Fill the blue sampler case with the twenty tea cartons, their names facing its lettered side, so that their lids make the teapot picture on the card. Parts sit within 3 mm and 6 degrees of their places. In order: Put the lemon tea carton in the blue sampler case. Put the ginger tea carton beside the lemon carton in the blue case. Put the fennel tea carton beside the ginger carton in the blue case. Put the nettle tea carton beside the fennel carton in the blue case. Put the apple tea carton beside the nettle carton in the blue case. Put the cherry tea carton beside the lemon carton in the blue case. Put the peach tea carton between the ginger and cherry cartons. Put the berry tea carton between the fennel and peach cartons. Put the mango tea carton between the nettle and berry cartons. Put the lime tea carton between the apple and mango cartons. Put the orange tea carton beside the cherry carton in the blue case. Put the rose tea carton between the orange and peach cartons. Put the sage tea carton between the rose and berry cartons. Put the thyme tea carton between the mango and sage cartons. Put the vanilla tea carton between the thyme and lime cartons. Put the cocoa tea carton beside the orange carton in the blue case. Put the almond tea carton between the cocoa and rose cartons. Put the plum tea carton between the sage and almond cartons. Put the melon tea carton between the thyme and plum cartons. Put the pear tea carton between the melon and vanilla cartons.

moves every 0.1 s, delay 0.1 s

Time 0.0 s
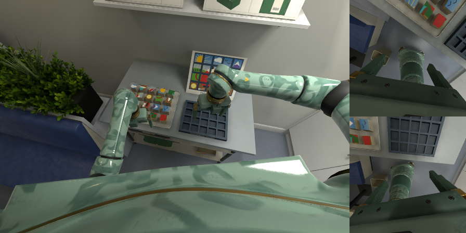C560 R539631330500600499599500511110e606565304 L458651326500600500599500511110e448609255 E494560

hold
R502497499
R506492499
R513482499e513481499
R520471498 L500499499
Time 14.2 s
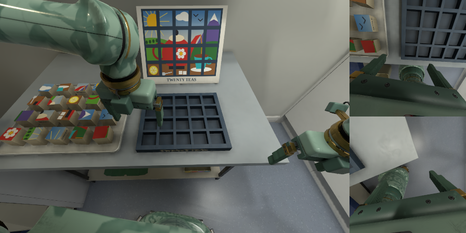C551 R588593270500600499597500474110e639543219 L487578308500600500597500474110e415516316 E515551

E556477
hold
hold
hold
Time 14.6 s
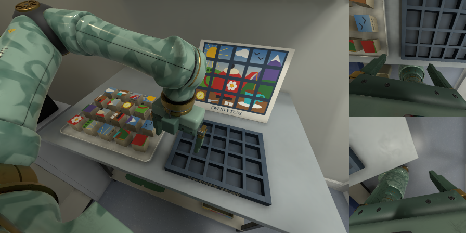C545 R594595247500600499587500452110e631544185 L505580308500600500587500451110e437518333 E529545

hold
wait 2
L498500503500499500460
L496500510500499500460
L490500524500499500460
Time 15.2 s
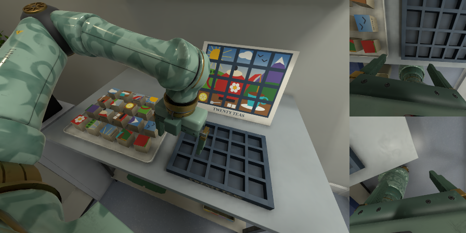C545 R595595246500600499587500451110e630544184 L505580309500600500587500451087e437518334 E530545

R500499500 L483500539500497500500
L477501552500496500500
L474503560500496500500
L474507563500496500500
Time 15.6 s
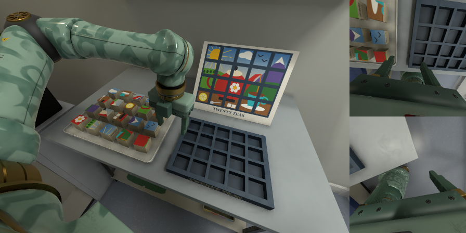C545 R595595246500600499587500451110e630544184 L499580325500600500589500454070e427522332 E530545

L474510563501496500500
L473513563501495501500
L473515563501495501500
L474516562501496500500
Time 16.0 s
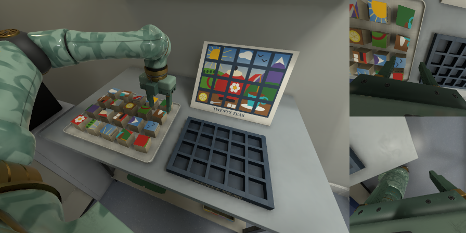C545 R595595246500600499587500451110e630544184 L486585356500600499592499461062e418530331 E530545

L475515559501496500500
L480513548502497500500
L486511533502498500500
L493507518
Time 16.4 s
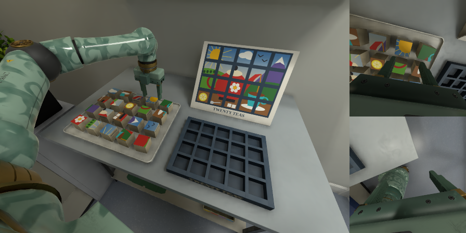C545 R595595246500600499587500451110e630544183 L476591378500600499594499466062e420534332 E530545

L498503507501499500500
L500501502
hold
hold
